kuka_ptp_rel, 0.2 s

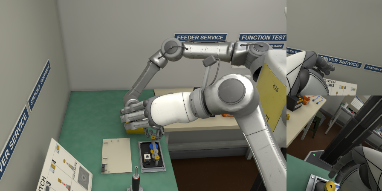R joints 83 35 -125 66 -36 73 27, 537 -174 880, -3 1 -100, -99 13 3, 30, tips 15 27 134, 26 74 135, 7 74 135, -11 44 71. L joints 45 75 -7 135 69 -79 105, 587 267 1393, 34 -66 -67, -90 -44 -3, 104, tips 9 10 133, 25 -112 135, 7 -113 135, -11 -113 131. Torso joints 831. Camera 600 762 1776, 0 -83 -56, -100 -2 4

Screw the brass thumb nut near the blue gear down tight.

R: PTP_REL {A1 -0.23, A2 -1.34, A3 -0.25, A4 -1.32, A5 -1.25, A6 1.36, A7 -2.49}
R: GRIP(24.1)
R: SET_thumb({thumb_x 0.2, thumb_y 4.4, thumb_z 0.0})
R: SET_index({index_x -1.0, index_y -4.0, index_z 0.0})
R: SET_middle({middle_x 0.0, middle_y -4.5, middle_z 0.0})
